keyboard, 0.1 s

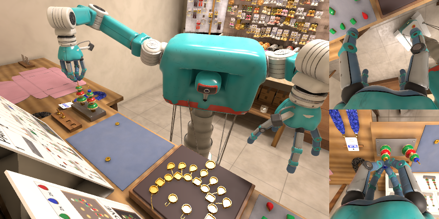R -343 293 690, 0 100 -1, 9 -1 -100, 8, tips 0 -9 123, 11 0 123, 0 12 123, -10 0 123. L 302 310 343, 0 100 0, -97 0 25, 126, tips 0 73 123, 73 0 123, 0 -73 123, -73 0 123. Base. Camera 431, 2 53 85, 100 -3 0

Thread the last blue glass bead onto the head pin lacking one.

R> x8
